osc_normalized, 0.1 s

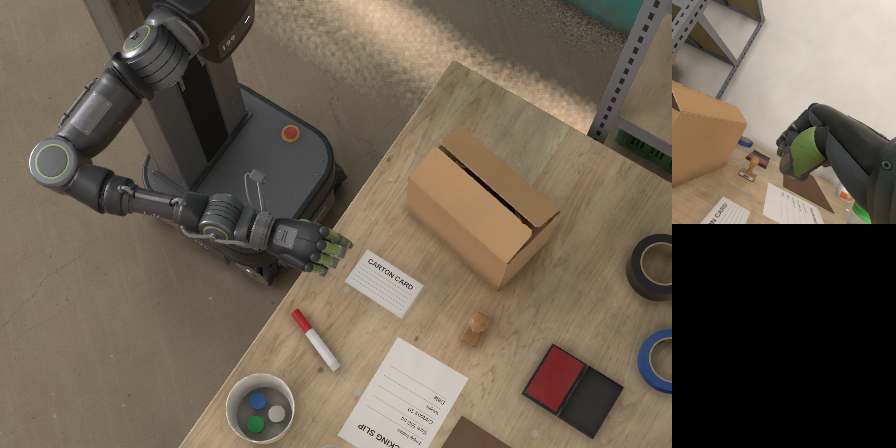R 526 -246 199, 68 37 -63, 69 -1 73, 0, tips 23 46 76, 21 53 110, 6 50 70, -12 46 64, -27 44 58. Camera 901 -708 2008, -21 25 -94, 83 56 -4

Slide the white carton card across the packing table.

[-0.001, 0.008, -0.082, -0.060, 0.034, -0.037, 1.00, 0.000, 0.000, 0.000, 0.000, 0.000, 0.000, 0.000, 0.000, 0.000, 0.000, 0.000, 0.000, 0.000, 0.000, 0.000]
